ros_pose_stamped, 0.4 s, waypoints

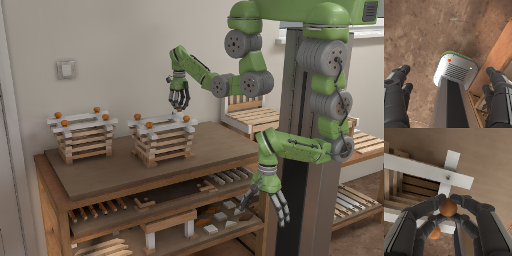R 163 -571 249, 0 0 -100, -96 -27 0, 5, tips 19 -10 145, 18 11 146, -18 11 146, -18 -9 146. L 264 190 89, 0 0 -100, 34 -94 0, 126, tips 18 74 147, 18 -74 147, -18 -74 147, -18 74 147. Base. Camera 1039 1027 770, -48 -81 -33, -86 51 1
right_pose: {position: {x: 0.1633, y: -0.5712, z: 0.2486}, orientation: {x: 0.796, y: -0.605, z: -0.001, w: 0.000}}
right_gripper: {position: 0.0052}
right_thumb: {thumb_x: 0.0192, thumb_y: -0.0098, thumb_z: 0.1454}
right_index: {index_x: 0.0184, index_y: 0.0113, index_z: 0.1458}
right_middle: {middle_x: -0.0184, middle_y: 0.0106, middle_z: 0.1455}
right_ring: {ring_x: -0.0184, ring_y: -0.0092, ring_z: 0.1456}
left_pose: {position: {x: 0.2641, y: 0.1901, z: 0.0891}, orientation: {x: -0.985, y: -0.175, z: 0.000, w: 0.000}}
left_gripper: {position: 0.1261}
left_thumb: {thumb_x: 0.0184, thumb_y: 0.0740, thumb_z: 0.1466}
left_index: {index_x: 0.0184, index_y: -0.0741, index_z: 0.1465}
left_middle: {middle_x: -0.0184, middle_y: -0.0741, middle_z: 0.1465}
left_ring: {ring_x: -0.0184, ring_y: 0.0741, ring_z: 0.1465}
base: {forward: 0.0000, left: 0.0000, turn_left: 0.000}

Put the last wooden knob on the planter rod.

right_pose: {position: {x: 0.1657, y: -0.5821, z: 0.2475}, orientation: {x: 0.796, y: -0.605, z: -0.001, w: 0.000}}
right_gripper: {position: 0.0000}
right_thumb: {thumb_x: 0.0185, thumb_y: -0.0027, thumb_z: 0.1422}
right_index: {index_x: 0.0194, index_y: -0.0007, index_z: 0.1417}
right_middle: {middle_x: -0.0174, middle_y: 0.0006, middle_z: 0.1415}
right_ring: {ring_x: -0.0174, ring_y: 0.0019, ring_z: 0.1416}
left_pose: {position: {x: 0.2639, y: 0.1901, z: 0.0890}, orientation: {x: -0.985, y: -0.175, z: 0.000, w: 0.000}}
base: {forward: -0.0002, left: 0.0000, turn_left: 0.000}
